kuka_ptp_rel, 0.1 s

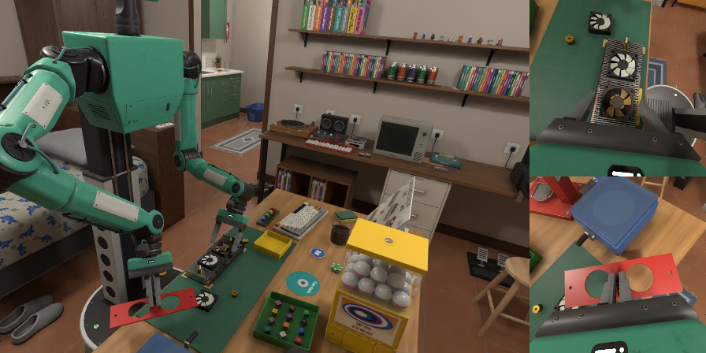R joints 70 50 -128 110 -161 70 137, 471 -365 101, 43 -36 -83, -65 -76 0, 7. L joints 2 -3 -17 90 32 -82 105, 458 -12 60, 1 -58 -81, -100 0 -1, 80. Torso joints 847. Camera 963 -807 773, -38 83 -41, 89 45 8

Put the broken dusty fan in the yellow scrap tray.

R: GRIP(0.5)
L: PTP_REL {A1 -0.06, A2 0.02, A3 0.05, A4 -0.26, A5 0.03, A6 0.25, A7 -0.22}
